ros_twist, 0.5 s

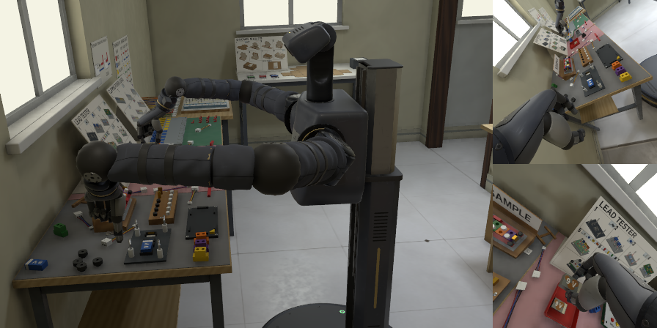R 587 -326 151, -1 0 -100, 100 -1 -1, 11, tips 15 29 124, 15 65 125, 7 45 63, -10 43 56, -22 42 51. L 539 376 183, 0 0 -100, -26 96 0, 19, tips 15 -24 124, 15 -71 125, 7 -43 74, -10 -40 66, -21 -39 60. Base. Camera 273 1281 659, -1 -94 -35, -100 3 -4

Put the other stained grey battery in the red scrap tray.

right_twist: {linear: {x: 0.019, y: -0.152, z: -0.129}, angular: {x: 0.00, y: -0.01, z: -0.03}}
right_gripper: {position: 0.000}
right_thumb: {thumb_x: 0.000, thumb_y: 0.000, thumb_z: 0.000}
right_index: {index_x: 0.000, index_y: 0.000, index_z: 0.000}
right_middle: {middle_x: 0.000, middle_y: 0.000, middle_z: 0.000}
right_ring: {ring_x: 0.000, ring_y: 0.000, ring_z: 0.000}
right_little: {little_x: 0.000, little_y: 0.000, little_z: 0.000}
left_twist: {linear: {x: 0.000, y: 0.000, z: 0.000}, angular: {x: 0.00, y: 0.00, z: 0.00}}
left_gripper: {position: 0.018}
left_thumb: {thumb_x: 0.000, thumb_y: 0.000, thumb_z: 0.000}
left_index: {index_x: 0.000, index_y: 0.000, index_z: 0.000}
left_middle: {middle_x: 0.000, middle_y: 0.000, middle_z: 0.000}
left_ring: {ring_x: 0.000, ring_y: 0.000, ring_z: 0.000}
left_little: {little_x: 0.000, little_y: 0.000, little_z: 0.000}
cmd_vel: {linear: {x: 0.000, y: 0.000}, angular: {z: 0.000}}
